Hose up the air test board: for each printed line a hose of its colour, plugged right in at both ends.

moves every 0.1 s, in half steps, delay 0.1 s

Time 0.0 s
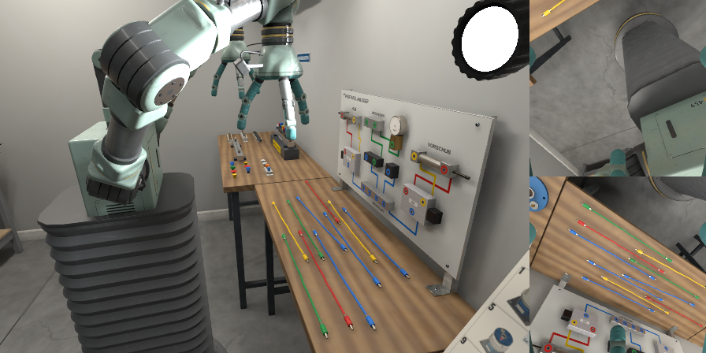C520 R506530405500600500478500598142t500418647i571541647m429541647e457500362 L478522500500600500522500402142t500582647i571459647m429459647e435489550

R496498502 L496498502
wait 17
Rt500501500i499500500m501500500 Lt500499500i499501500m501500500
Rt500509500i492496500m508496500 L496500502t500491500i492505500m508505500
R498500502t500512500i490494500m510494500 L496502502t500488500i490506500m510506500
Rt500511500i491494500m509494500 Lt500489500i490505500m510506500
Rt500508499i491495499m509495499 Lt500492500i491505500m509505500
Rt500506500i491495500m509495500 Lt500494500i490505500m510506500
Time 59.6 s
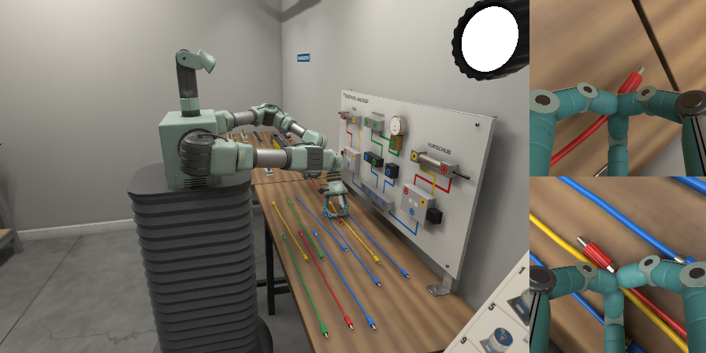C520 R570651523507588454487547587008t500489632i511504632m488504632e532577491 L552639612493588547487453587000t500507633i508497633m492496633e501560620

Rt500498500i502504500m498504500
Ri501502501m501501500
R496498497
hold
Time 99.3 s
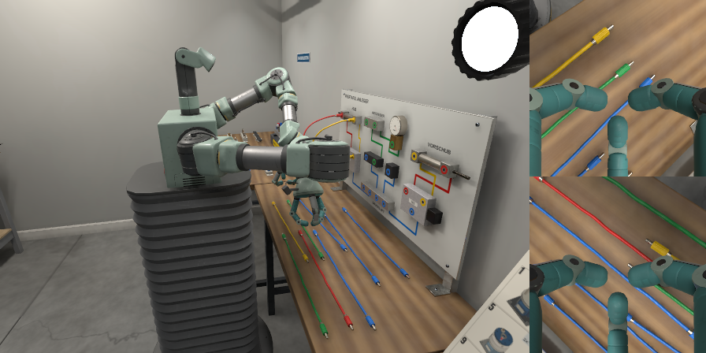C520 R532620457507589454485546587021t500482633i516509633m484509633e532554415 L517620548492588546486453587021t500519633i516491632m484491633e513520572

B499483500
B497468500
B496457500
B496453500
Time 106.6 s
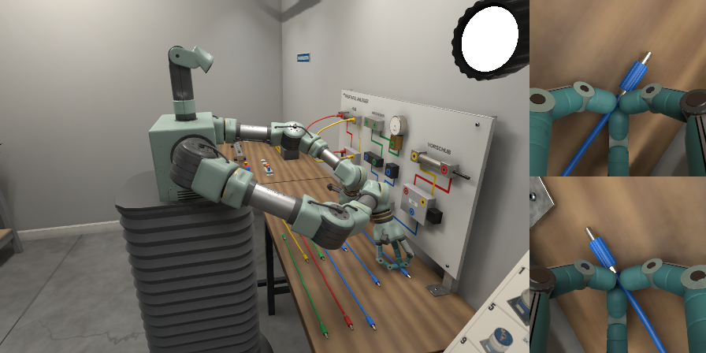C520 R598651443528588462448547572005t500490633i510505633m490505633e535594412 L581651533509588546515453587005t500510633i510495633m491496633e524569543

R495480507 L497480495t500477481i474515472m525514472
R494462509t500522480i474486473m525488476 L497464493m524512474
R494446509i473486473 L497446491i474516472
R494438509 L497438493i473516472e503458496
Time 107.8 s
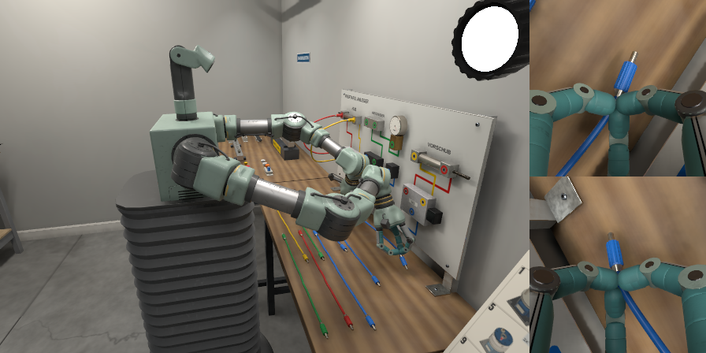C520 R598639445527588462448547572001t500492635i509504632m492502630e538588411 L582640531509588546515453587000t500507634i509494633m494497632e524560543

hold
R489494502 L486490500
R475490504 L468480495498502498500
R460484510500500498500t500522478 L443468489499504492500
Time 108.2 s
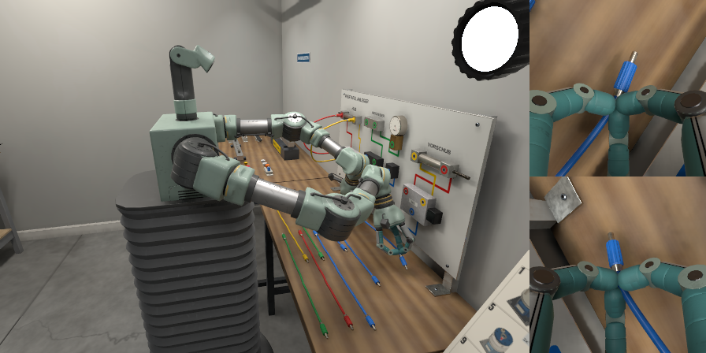C520 R597639445527588462448547572001t500492635i509504632m492502630e538588411 L581639531509588546515453587000t500507634i509494633m494497632e524559544

R447478518503496494500 L421462486499506484500
R439476529506492489500 L406462481496508475500
R435474540511484481500e487512468 L400468482491512470500
R436474549514478474500 L399476484485516467500
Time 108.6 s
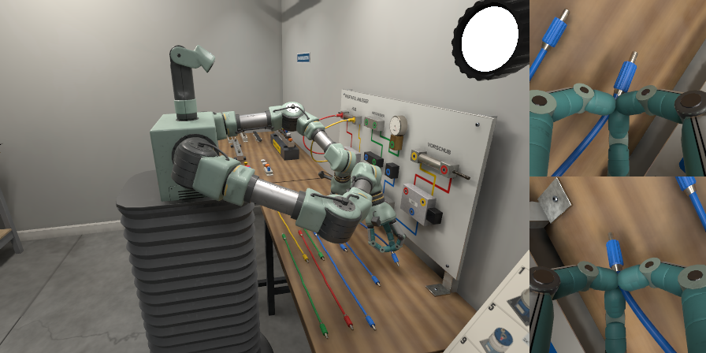C520 R590637447530588464448547571001t500492635i509504632m492502630e537587407 L572634528517587546514452587000t500507634i509494633m494497632e523549551

R438476557517476470500 L406484491479520468500
R442478562517474468500 L417490499472522469500
R447478569517476470500 L430494509468522473500
R451480569517476472500 L440498519464522474500
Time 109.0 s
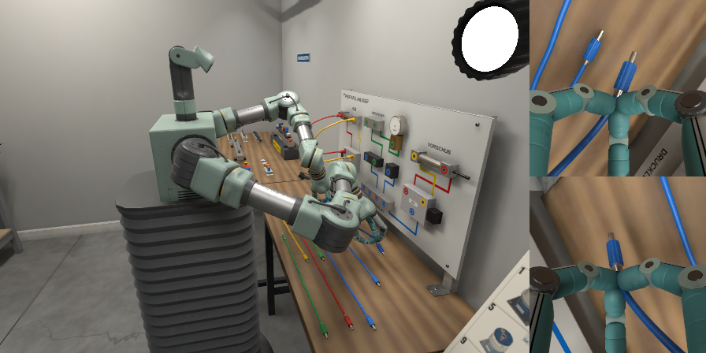C520 R581633455548585476447549569001t500492635i509504632m492502630e534590402 L558631526538586535515458589000t500507634i508494633m494497632e519542562

R454478572515478472500 L451498529461522476500
R456480572514478474500 L462498536459520477500
R460480571514478474500 L473494544459518477500
R462480571514478474500 L482490550460516473500
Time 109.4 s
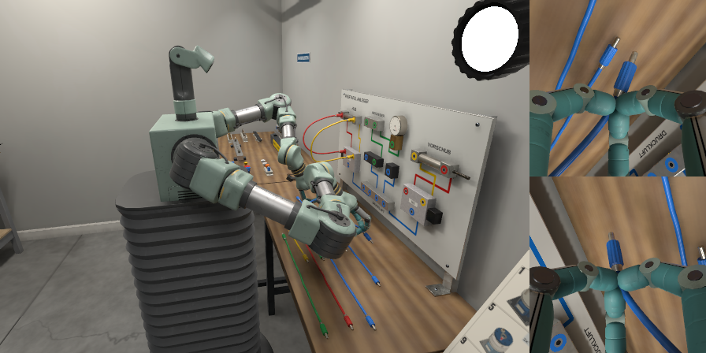C520 R574630467563577491446552566001t500492635i509504632m492502630e533594403 L550631529553584511521474594000t500507634i508494633m494497632e511547582

R467482570514480476500 L489486557462514470500
R469482568514480476500 L493484560465514466500
R473484569514480476500 L497480560467514462500
R475484567512480476500 L497478558472514461500
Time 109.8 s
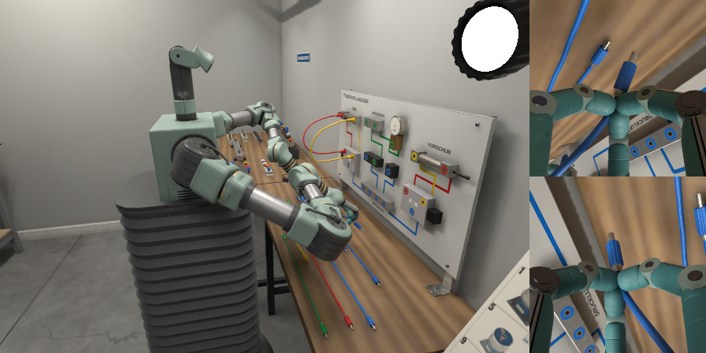C520 R569627479573568505445554564001t500492635i509504632m492502630e532598407 L548630537566575489526491596000t500507634i508494633m494497633e493557605

R480484564512482478500 L497474556476512458500
R482486562512482478500 L496472552481512454500
R485486558514482478500 L496470548485512453500
R487488559514482478500 L495470542487512451500
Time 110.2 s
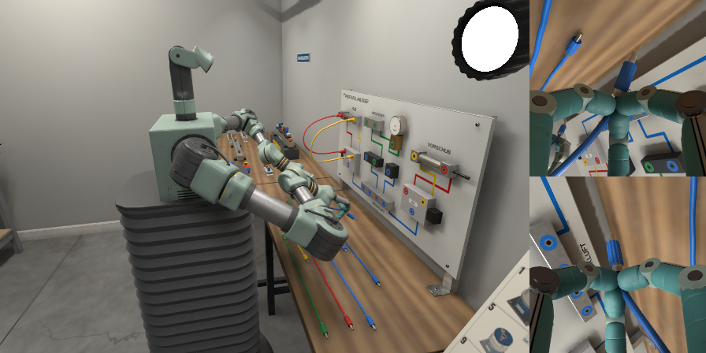C520 R566625490580558517446556562001t500492635i509504632m492502630e531602412 L548626546579555475532498595000t500507634i508494633m494497633e472566618

R491486557511482480500 L494468538492512450500i473517470
R493488556511482480500 L495468534496512451500e428538517
R495488556512480478500 L497466532500514451500m526514471e442530511
R499488557514480476500 L502462527502516452500e456524507
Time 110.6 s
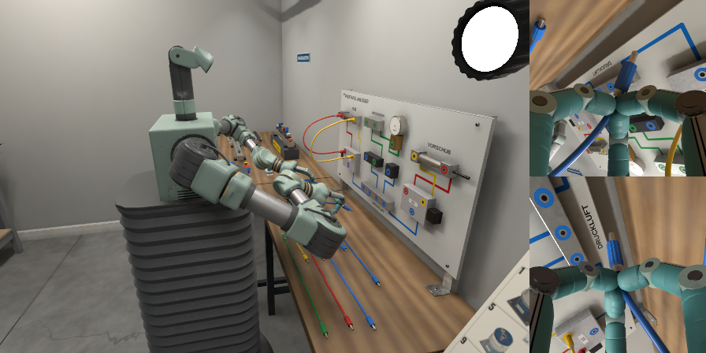C520 R564623500584546529446558561001t500492635i509504632m492502630e532603415 L548621553589531467537494593000t500507634i508494633m494497633e456574623

R503488557514480476500 L508460524506520452500
R509488558514478474500 L519458521507522453500
R517488559517476472500 L534460517509524455500
R525490561517474468500 L550462514511526459500
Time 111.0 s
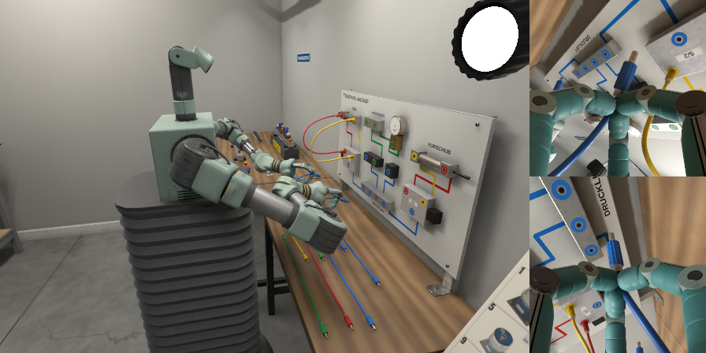C520 R564621510585532542448561560001t500492635i509504632m492502630e533602418 L549614557591508458542482589000t500507634i508494633m494497633e450577624

R534490556519472467500 L569468509510528465500
R543492549519472467500e513474510 L582476505507528471500
R547494538515476472500e513474510 L583484503503524478500
R544494527511482480500e512476512 L575490502501520484500
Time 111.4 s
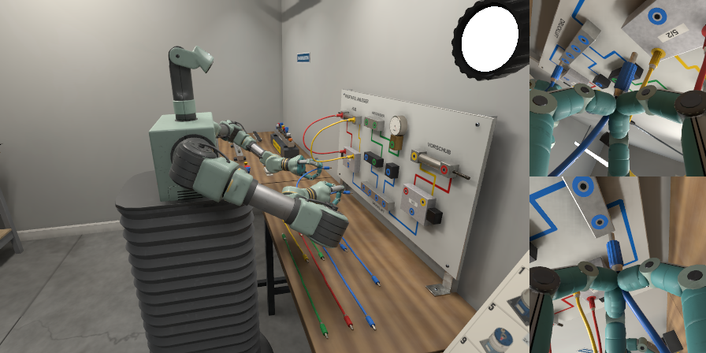C520 R569620520582512556450564559001t500492635i509504632m492502630e535599419 L559609560584492446549467581000t500507634i508494633m494498633e456579622

R538496516 L559492501500514488500
R531494509503494494500 L542494501497510491500
L524494500
hold
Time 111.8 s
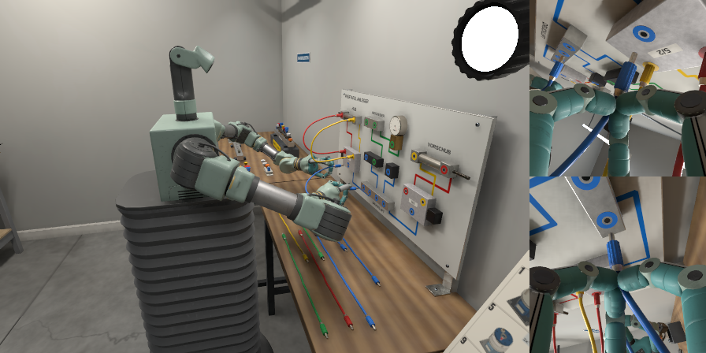C520 R576619525578502563451565558001t500492635i509504632m492502630e536595421 L570608561577485438554463576000t500507634i508494633m494498633e467580618

L502496498500500498500
hold
hold
hold
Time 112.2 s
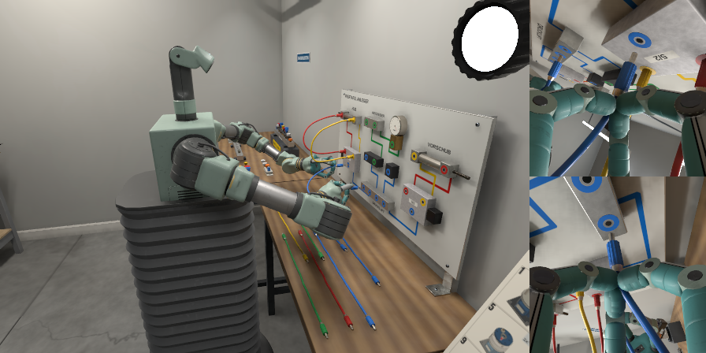C520 R577619525577502563451565558001t500492635i509504632m492502630e536595421 L572607561576484437554463575000t500507634i508494633m494498633e469581617

hold
L499496496
R501498494 L499496494
hold
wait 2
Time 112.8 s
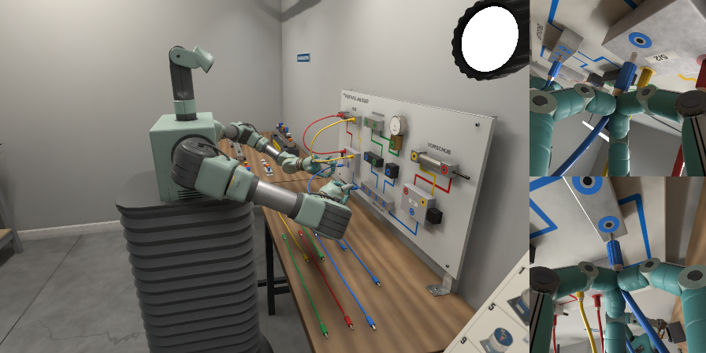C520 R578619525577502563451565558001t500492635i509504632m492502630e536595421 L572607561576484437554463575000t500507634i508494633m494498633e469581617

hold
R503498492 L503500505
R510498489 L508504511
R513498492 L513502510
R512496500 L514498500
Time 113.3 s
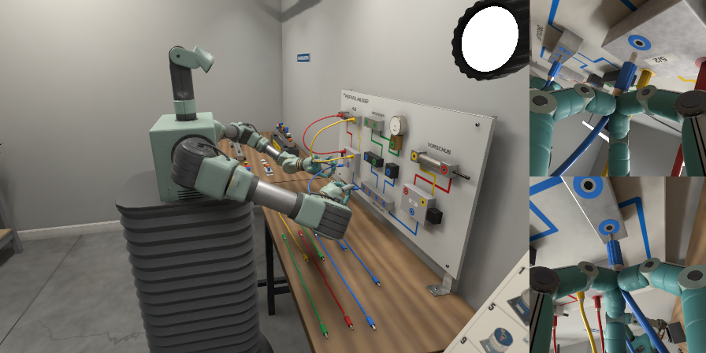C520 R578619524577502563451565558001t500492635i509504632m492502630e536594420 L572608561576484437554463575000t500507634i508494633m494498633e469581617

R509496506 L511494494
R507494507 L509492491
R507496505 L509494495500498500500
R510498502500502498500 L511494496500496502500
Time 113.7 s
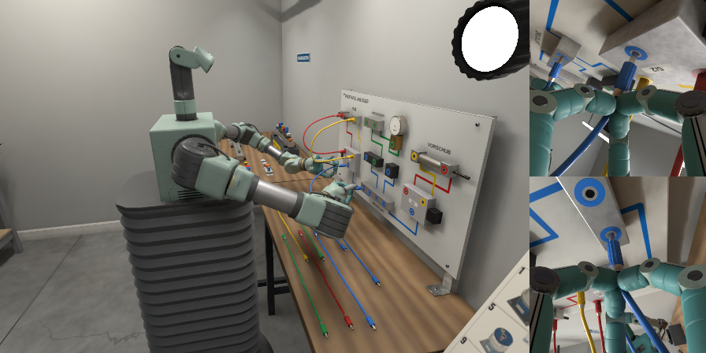C520 R581619525577502563451565558001t500492635i509504632m492502630e537594421 L575608562576484437554463575000t500507634i508494633m494498633e471581616

R514498498 L512496498
R517500497 L514496498500496502500
R515498496500500498500 L514498500
L512498500
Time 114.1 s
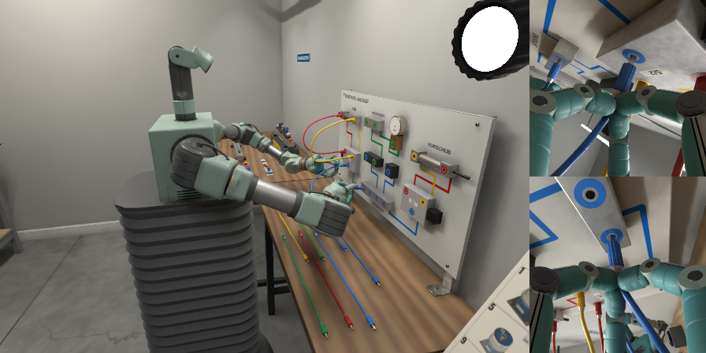C520 R582619525578502563452565558001t500492635i509504632m492502630e537594422 L576608562577484438553463576000t500507634i508494633m494497633e472581616

L510498500500498500500t500478479
R511500498
hold
Li472518470
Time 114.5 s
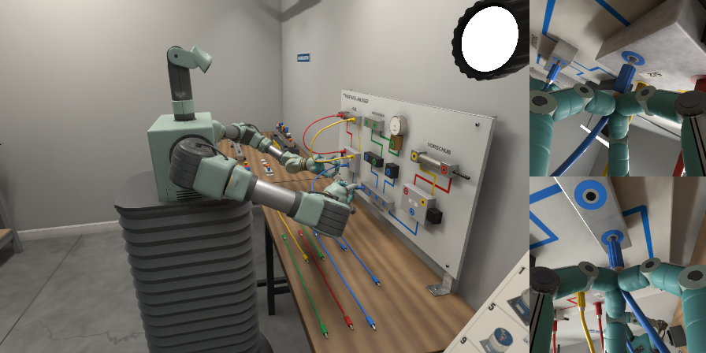C520 R582619525577501563452566558001t500492635i509504632m492502630e537594422 L576608561577484439553463576000t500506634i508494633m494497633e473582615

R515498496 L514498502
R525500494 L523500506
R537500494 L533502509
R545502495 L541502511t500478478i472518469
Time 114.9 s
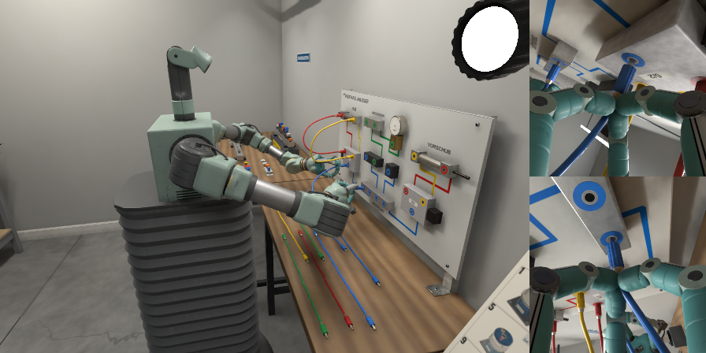C520 R583619525577501563452566558001t500493635i509504632m492502630e537594422 L577608562578484439553463576000t500506634i508493634m494497633e473582615

R551500496 L549500512
R559500497t500521479i472485473e508482515 L557500511
R561500498m525487477 L557500509
Lt500480479i472520470
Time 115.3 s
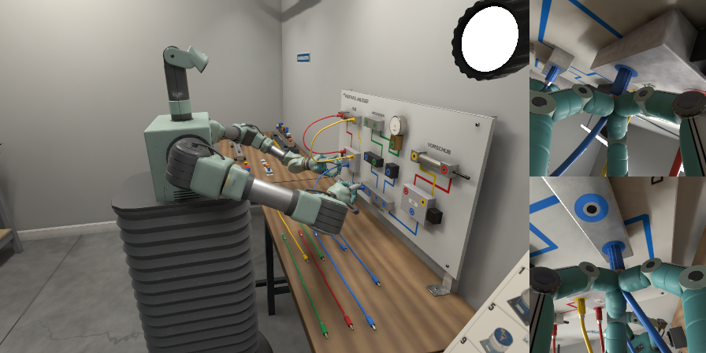C520 R586619525577501564451566558001t500493634i509505632m492503630e537593423 L580608563577484438553462576000t500504634i508492633m494495633e477583613

hold
Lt500481480
hold
hold
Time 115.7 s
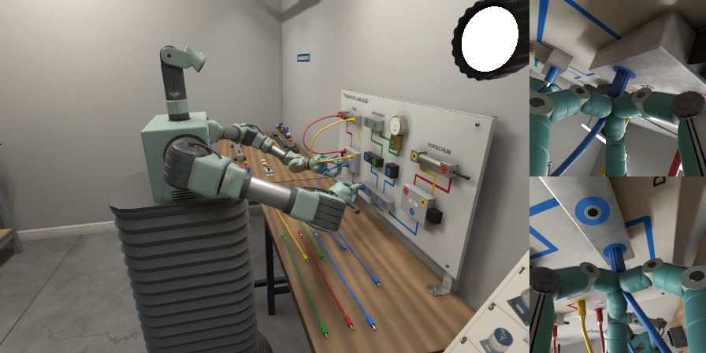C520 R586619525577501564451566557001t500494633i509505631m492504629e537592424 L580607563577484438553462576001t500503633i508490633m494493632e478583612

R527502494 L526504502
R509502493 L508504499
R495502493 L494504497
R485500492 L483502495
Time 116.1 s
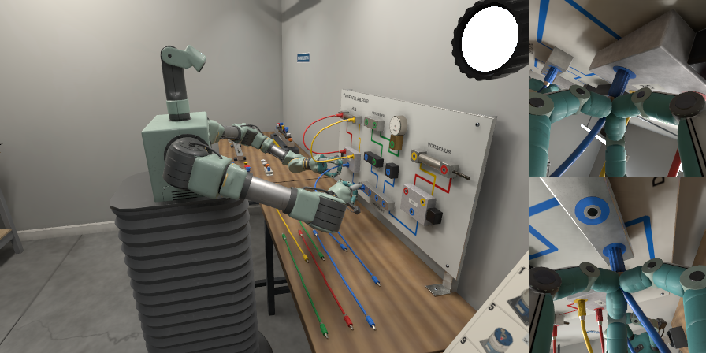C520 R586619525577501564451566558001t500494634i509505631m492504629e537592423 L580607563577484438553463576001t500503634i508490633m494494632e478582612

R485500492 L481500495
R487498492 L483498495
R491498495 Lt500479478i472519469m527516470
Ri472485472
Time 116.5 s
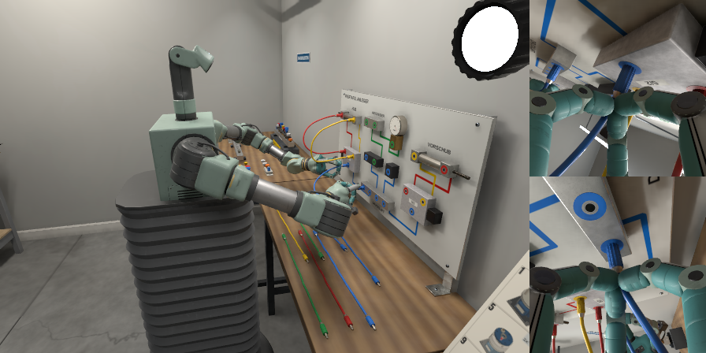C520 R584620525578501563452566558001t500493635i509504632m492502630e537594422 L578608562578484439553463577000t500505635i508493634m494496633e474582615

Rt500522478m526488476 Li471519468
Lm527516469
Rm526488475
Rt500523477 Lt500477476i471519467m527515468
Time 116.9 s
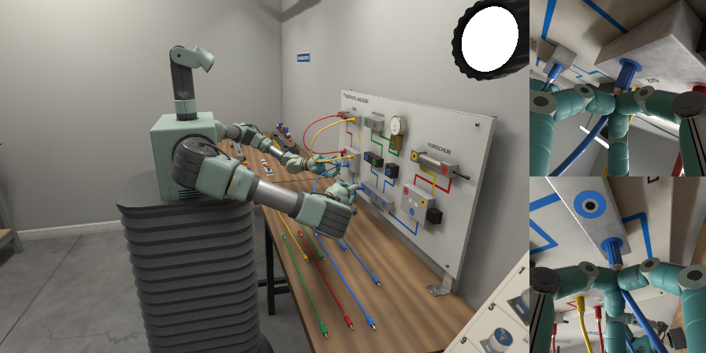C520 R584620525578501563452566558001t500492636i509503633m492501631e537594421 L578608562578484439553463577000t500506636i508494635m494497634e472582615

Ri471486471e509484509 Lt500476476
Re516464515 Lm528515468
Re524444528 Li471518466
Re525434534 Lm528515467
